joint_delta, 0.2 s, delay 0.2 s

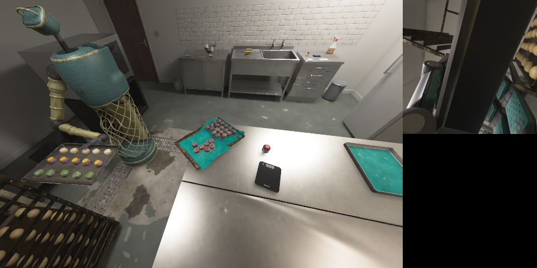R joints 30 25 87 101 101 -90 -167, 586 54 882, 95 1 31, 31 -1 -95, 52. Torso joints 829. Base. Camera 1214 1231 1826, -68 -10 -73, -9 99 -5

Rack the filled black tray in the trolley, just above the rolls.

R500495500483460489514492 T460 B500500500
